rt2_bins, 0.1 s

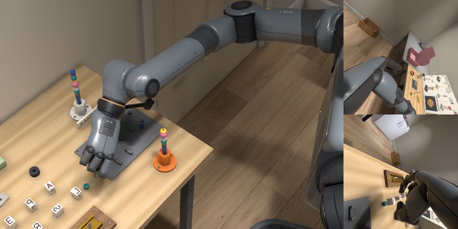R 605 132 80, 41 28 -87, -34 93 14, 10, tips 17 28 107, 26 65 109, 6 44 75, -13 40 67. L 246 504 343, 95 -18 -27, -7 -92 39, 96, tips 17 13 122, 29 -106 123, 6 -107 125, -18 -107 121. Base. Camera 227 724 1099, 19 -60 -77, -95 -30 0

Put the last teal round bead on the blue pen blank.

0 133 133 118 130 121 133 229 128 128 128 128 128 128 128 128 128 128 128 128 128 128 128 128 128 128 0 128 128 128 128 128 128 128 128 128 128 128 128 128 128 128
